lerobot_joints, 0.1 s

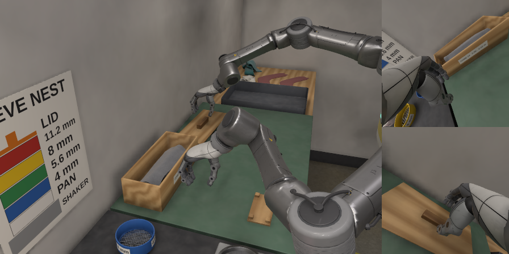R joints 88 53 -111 63 -97 27 -133, 813 -308 83, 9 -1 -100, 99 -6 9, 60, tips 12 13 134, 25 89 135, 6 89 135, -12 89 131. L joints 44 65 -51 127 40 -78 70, 615 266 137, 0 0 -100, -100 -1 0, 40, tips 14 -22 134, 25 -79 136, 7 -79 135, -11 -80 131. Torso joints 753. Base. Camera 349 1012 710, 33 -83 -45, -93 -36 -2
{"right_j1.pos": 88.0, "right_j2.pos": 53.0, "right_j3.pos": -111.0, "right_j4.pos": 62.5, "right_j5.pos": -97.2, "right_j6.pos": 27.1, "right_j7.pos": -132.7, "right_grip.pos": 58, "right_thumb_x.pos": 12.4, "right_thumb_y.pos": 13.0, "right_thumb_z.pos": 134.0, "right_index_x.pos": 25.0, "right_index_y.pos": 88.9, "right_index_z.pos": 135.3, "right_middle_x.pos": 6.2, "right_middle_y.pos": 88.9, "right_middle_z.pos": 135.0, "right_ring_x.pos": -11.7, "right_ring_y.pos": 88.8, "right_ring_z.pos": 131.4, "left_j1.pos": 44.2, "left_j2.pos": 65.1, "left_j3.pos": -50.8, "left_j4.pos": 126.8, "left_j5.pos": 39.6, "left_j6.pos": -78.3, "left_j7.pos": 69.8, "left_grip.pos": 39, "left_thumb_x.pos": 14.0, "left_thumb_y.pos": -22.3, "left_thumb_z.pos": 133.7, "left_index_x.pos": 25.2, "left_index_y.pos": -78.9, "left_index_z.pos": 135.6, "left_middle_x.pos": 6.6, "left_middle_y.pos": -78.7, "left_middle_z.pos": 135.2, "left_ring_x.pos": -11.4, "left_ring_y.pos": -79.5, "left_ring_z.pos": 131.3, "t1.pos": 752.8, "forward.pos": 0.0, "left.pos": 0.0, "turn_left.pos": 0.0}

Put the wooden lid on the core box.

{"right_j1.pos": 87.7, "right_j2.pos": 52.7, "right_j3.pos": -111.0, "right_j4.pos": 62.3, "right_j5.pos": -97.4, "right_j6.pos": 26.9, "right_j7.pos": -132.5, "right_grip.pos": 56, "right_thumb_x.pos": 12.8, "right_thumb_y.pos": 14.6, "right_thumb_z.pos": 134.0, "right_index_x.pos": 25.0, "right_index_y.pos": 87.4, "right_index_z.pos": 135.3, "right_middle_x.pos": 6.2, "right_middle_y.pos": 87.4, "right_middle_z.pos": 135.0, "right_ring_x.pos": -11.7, "right_ring_y.pos": 87.3, "right_ring_z.pos": 131.3, "left_j1.pos": 44.2, "left_j2.pos": 65.1, "left_j3.pos": -50.8, "left_j4.pos": 126.8, "left_j5.pos": 39.6, "left_j6.pos": -78.3, "left_j7.pos": 69.8, "left_grip.pos": 39, "left_thumb_x.pos": 14.2, "left_thumb_y.pos": -21.9, "left_thumb_z.pos": 133.8, "left_index_x.pos": 24.9, "left_index_y.pos": -79.6, "left_index_z.pos": 135.3, "left_middle_x.pos": 6.8, "left_middle_y.pos": -79.3, "left_middle_z.pos": 135.2, "left_ring_x.pos": -11.3, "left_ring_y.pos": -79.2, "left_ring_z.pos": 131.3, "t1.pos": 752.7, "forward.pos": 0.1, "left.pos": 0.3, "turn_left.pos": 0.0}
